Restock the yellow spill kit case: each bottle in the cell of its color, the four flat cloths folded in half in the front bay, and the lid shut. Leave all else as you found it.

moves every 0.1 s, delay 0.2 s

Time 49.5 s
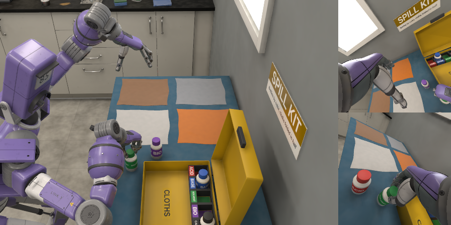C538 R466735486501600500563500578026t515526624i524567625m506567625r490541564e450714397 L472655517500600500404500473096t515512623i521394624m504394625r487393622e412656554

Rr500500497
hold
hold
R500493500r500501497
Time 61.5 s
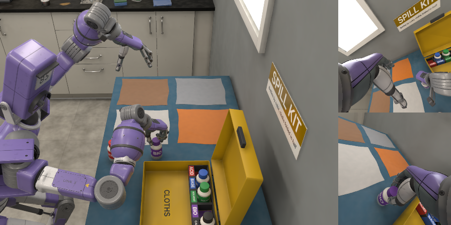C538 R491735504500600499581500559029t515524625i524569625m507568626r490540566e458715420 L472655517500600500404500473096t515512623i521394624m504394625r487393622e412656554

Rt502523494i499493498m500491497r500500497
Rt502523493i499491497m499489496
Ri499490497r500500497
Rr500500497
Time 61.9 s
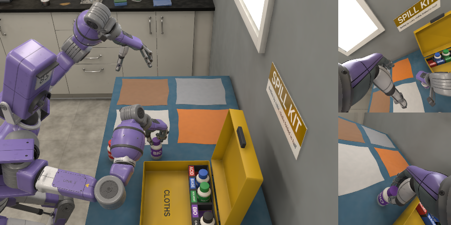C538 R491735504500600499581500559027t515527624i524569625m507568625r490540564e458715420 L472655517500600500404500473096t515512623i521394624m504394625r487393622e412656554

hold
Ri498490498r500500497
hold
hold
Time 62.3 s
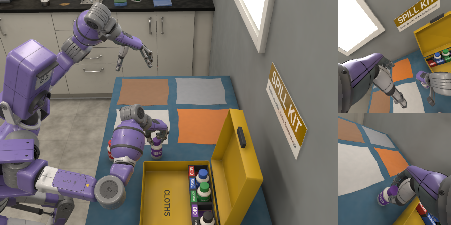C538 R491735504500600499581500559026t516527624i524568625m506568625r490540561e458715420 L472655517500600500404500473096t515512623i521394624m504394625r487393622e412656554

R500492500t501520494m500488496r500501498
R500484500
R500473500
R500465500m500489496r500501498
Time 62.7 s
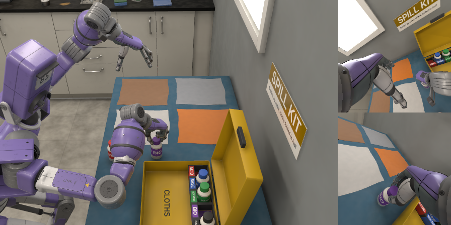C538 R491733504500600499581500559026t515527624i524568625m506568625r490541558e458714420 L472655517500600500404500473096t515512623i521394624m504394625r487393622e412656554

R501459498e503475507
R502459495e502474505
R505468486500502500500e499481495
R508478476500503500500
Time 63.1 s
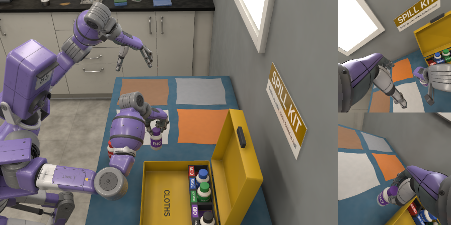C538 R491719503500600499581500559026t515527624i524568625m506568625r490542556e460707423 L472655517500600500404500473096t515512623i521394624m504394625r487393622e412656554

R513489466500504500500
R515497460500505501500
R517500456500506500500
R516500455500505500500
